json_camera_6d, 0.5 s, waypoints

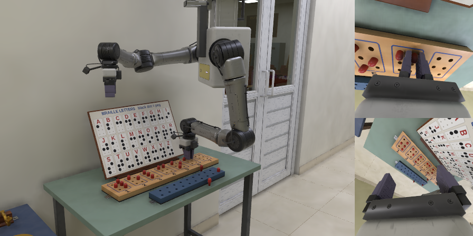R -285 -109 1301, -1 98 22, -15 -22 96, 94. L 61 206 1633, -1 98 22, 73 -15 67, 14. Base. Camera 581, 1 -98 -22
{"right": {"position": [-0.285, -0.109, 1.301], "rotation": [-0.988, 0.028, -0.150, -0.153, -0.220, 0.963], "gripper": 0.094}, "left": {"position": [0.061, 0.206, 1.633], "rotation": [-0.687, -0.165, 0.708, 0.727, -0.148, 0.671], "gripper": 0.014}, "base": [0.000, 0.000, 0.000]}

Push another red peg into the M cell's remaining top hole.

{"right": {"position": [-0.285, -0.109, 1.301], "rotation": [-0.988, 0.028, -0.150, -0.153, -0.220, 0.963], "gripper": 0.094}, "left": {"position": [0.060, 0.209, 1.633], "rotation": [-0.688, -0.164, 0.707, 0.726, -0.149, 0.671], "gripper": 0.029}, "base": [0.000, 0.000, 0.000]}
